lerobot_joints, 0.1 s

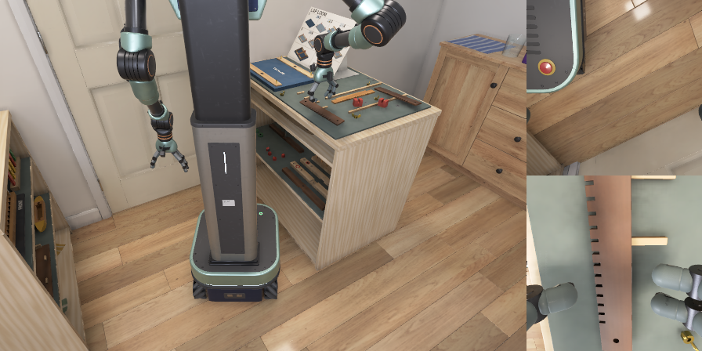R joints -46 48 123 30 -69 84, 215 -377 871, 4 -5 -100, 55 -83 6, 50, tips 0 -34 131, 12 33 132, -12 33 132. L joints -32 4 66 0 -35 -89, 82 287 608, -1 6 -100, 3 100 6, 126, tips 0 75 145, 12 -74 147, -12 -74 147. Torso joints 858. Base. Camera -1069 -132 1480, 78 0 -62, 0 -100 0
{"right_j1.pos": -45.7, "right_j2.pos": 48.3, "right_j3.pos": 123.2, "right_j4.pos": 30.0, "right_j5.pos": -69.1, "right_j6.pos": 83.5, "right_grip.pos": 40, "right_thumb_x.pos": 0.0, "right_thumb_y.pos": -34.1, "right_thumb_z.pos": 130.9, "right_index_x.pos": 11.5, "right_index_y.pos": 33.4, "right_index_z.pos": 132.2, "right_middle_x.pos": -11.5, "right_middle_y.pos": 33.4, "right_middle_z.pos": 132.3, "left_j1.pos": -31.8, "left_j2.pos": 4.1, "left_j3.pos": 66.2, "left_j4.pos": 0.0, "left_j5.pos": -34.6, "left_j6.pos": -89.4, "left_grip.pos": 100, "left_thumb_x.pos": 0.0, "left_thumb_y.pos": 75.1, "left_thumb_z.pos": 145.4, "left_index_x.pos": 11.5, "left_index_y.pos": -74.1, "left_index_z.pos": 146.5, "left_middle_x.pos": -11.5, "left_middle_y.pos": -74.1, "left_middle_z.pos": 146.5, "t1.pos": 857.6, "forward.pos": 0.0, "left.pos": 0.0, "turn_left.pos": 0.0}

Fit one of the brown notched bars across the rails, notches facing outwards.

{"right_j1.pos": -45.7, "right_j2.pos": 48.3, "right_j3.pos": 123.1, "right_j4.pos": 30.1, "right_j5.pos": -69.2, "right_j6.pos": 83.5, "right_grip.pos": 40, "right_thumb_x.pos": 0.0, "right_thumb_y.pos": -34.2, "right_thumb_z.pos": 130.7, "right_index_x.pos": 11.5, "right_index_y.pos": 32.7, "right_index_z.pos": 132.7, "right_middle_x.pos": -11.5, "right_middle_y.pos": 32.7, "right_middle_z.pos": 132.7, "left_j1.pos": -31.8, "left_j2.pos": 4.0, "left_j3.pos": 66.2, "left_j4.pos": 0.0, "left_j5.pos": -34.6, "left_j6.pos": -89.4, "left_grip.pos": 100, "left_thumb_x.pos": 0.0, "left_thumb_y.pos": 75.2, "left_thumb_z.pos": 145.4, "left_index_x.pos": 11.5, "left_index_y.pos": -74.1, "left_index_z.pos": 146.5, "left_middle_x.pos": -11.5, "left_middle_y.pos": -74.1, "left_middle_z.pos": 146.5, "t1.pos": 857.6, "forward.pos": 0.0, "left.pos": 0.0, "turn_left.pos": 0.0}
